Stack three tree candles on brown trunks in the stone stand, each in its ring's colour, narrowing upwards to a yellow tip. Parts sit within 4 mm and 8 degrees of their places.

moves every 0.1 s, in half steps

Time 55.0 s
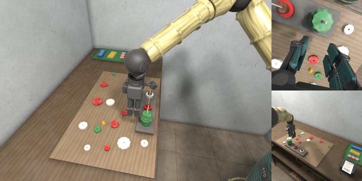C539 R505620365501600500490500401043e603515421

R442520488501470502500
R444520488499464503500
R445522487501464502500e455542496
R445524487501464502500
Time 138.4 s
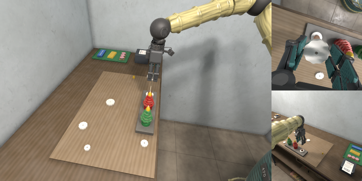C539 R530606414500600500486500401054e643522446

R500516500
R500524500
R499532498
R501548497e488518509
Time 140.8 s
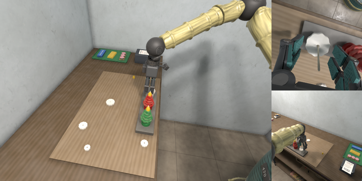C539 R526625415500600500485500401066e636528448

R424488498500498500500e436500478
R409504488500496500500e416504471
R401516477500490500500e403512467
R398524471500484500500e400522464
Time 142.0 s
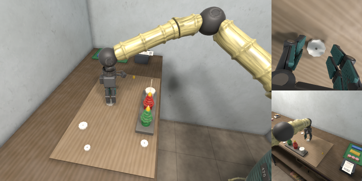C539 R475636402501600500509500400058e587541428

R492500497
R497498499
hold
hold
R500510500
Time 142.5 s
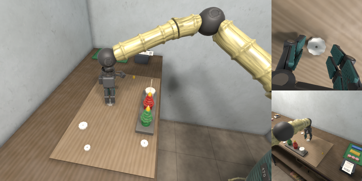C539 R475636402500600500510500401058e586541427

R500520500
R500530500
R499532498
R501524497
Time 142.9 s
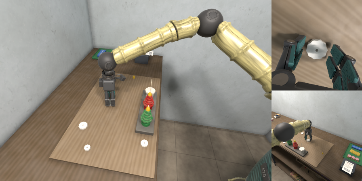C539 R475642402500600500510500401058e585543427

R502516499
R500506500
hold
R500498500500500500483
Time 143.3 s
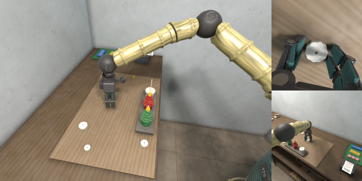C539 R475644402500600500510500401058e584544427

Re503508507
hold
hold
hold
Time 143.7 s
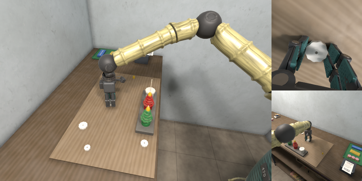C539 R475644402500600500510500401047e585545428

hold
R499490498500500500490
R502474499
R516450502
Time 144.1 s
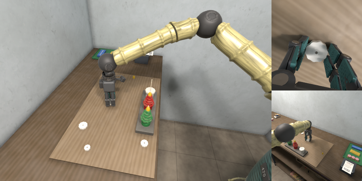C539 R475641402501600500510500401047e585544428

R535432508
R554424511500506500500e561454523
R566424515500512500500e571454528
R570426515500514500500e575452526
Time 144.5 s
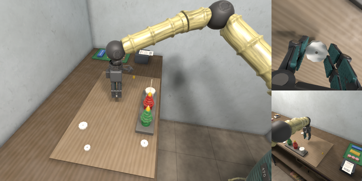C539 R485626405499600500506501400047e597534432

R575426516499516498500e578454523
R579430516499516498500e582458524
R585438518499516498500e585464525
R590450521499514498500e588470528
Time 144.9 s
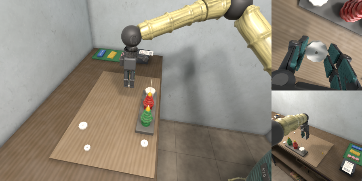C539 R502611408499600500494500400047e615525438

R594462521499510498500e593480530
R594476521499508498500e591490529
R589488519499508498500e586498528
R572496515499506498500
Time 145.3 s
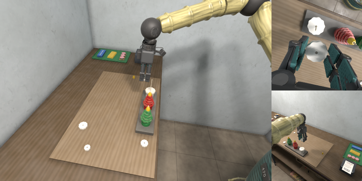C539 R522605412499600500488500401047e636522444

R552500512499504498500
R533502507501504497500
R518502502
hold
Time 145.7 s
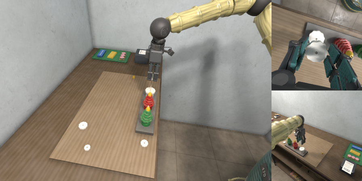C539 R530606414499600500485500401047e643522446

R503500501
hold
hold
R499508498
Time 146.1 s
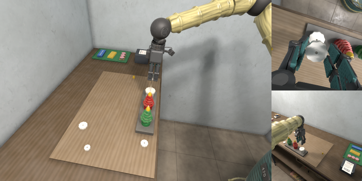C539 R531606415500600500485500401047e643522446

R499518498
R499532498
R499542498e491518510
R499558498e486526514
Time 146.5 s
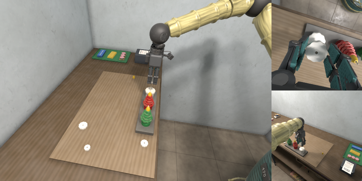C539 R530612414500600500485500401047e642524447

R500568500
R500560500
R499544498
R501528497
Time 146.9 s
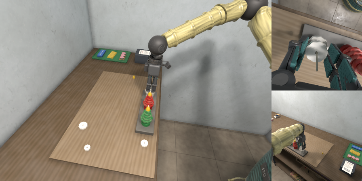C539 R530625414500600500485500401047e638528449

R501516497
hold
hold
R500500500
hold
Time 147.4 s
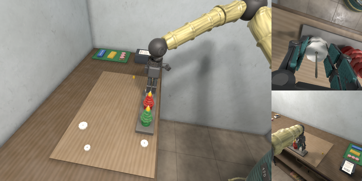C539 R531627414500600500485500401047e638528449

hold
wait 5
R499500498500500500512
hold
hold
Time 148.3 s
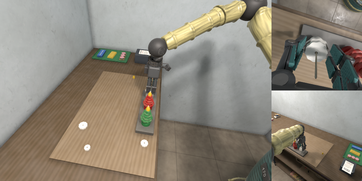C539 R530627414500600500485500401059e638528449

hold
R500496500
R498488501
R492478501
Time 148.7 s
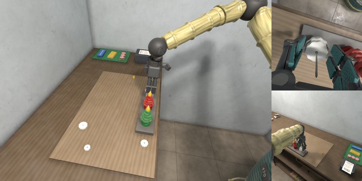C539 R530626415500600500485500401059e638528449

R473472502
R452474499500500500492
R433486488e440498478
R423498472e425502474
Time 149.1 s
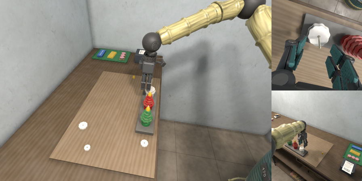C539 R523621415500600500485500401056e631526445

R416508456500500500500e411500464
R416514445e409500459
R415516437e407506455
R417520436500498500500e411510453
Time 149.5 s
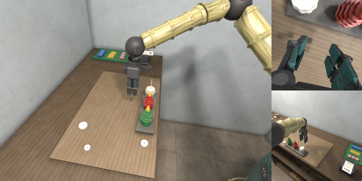C539 R503623403501600500485500401051e611527437

R418520433e412514451
R418520433499498503500e416516449
R418518433e419518446
R419518435501498502500e420522445
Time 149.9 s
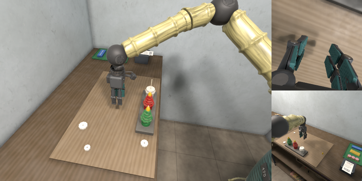C539 R485627389501600500487500401051e592530425

R418520433e419528442
R417520436e425530439
R417520436e426534437
R419518435501498502500e429536433
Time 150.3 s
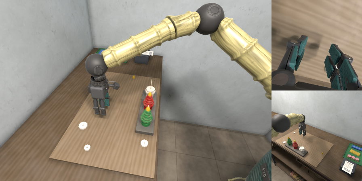C539 R469631377501600500487500401051e575537412

R421518436e433538434
R429516444499498503500
R445514457
R460510470
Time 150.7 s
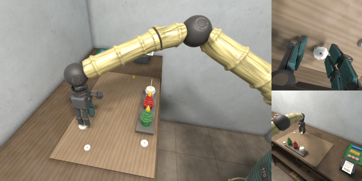C539 R452635363501600499489500401051e562545399

R476504482
R487502488
hold
hold
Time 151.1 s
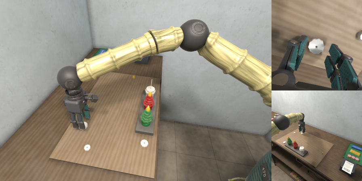C539 R448636360500600500489500401051e559547395

hold
R500500500
R500508500
R502518499
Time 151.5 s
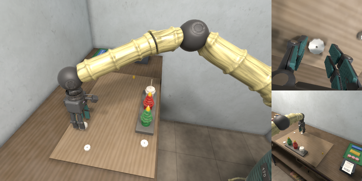C539 R448637361500600500489500401051e559547395

R502528499
R500530500502498499500
R500522500e494516502
R499514498500500500500
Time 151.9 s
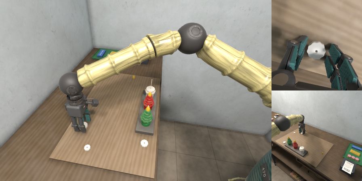C539 R448643360500600500489500401051e558550395

hold
hold
R502500499500500500483
hold
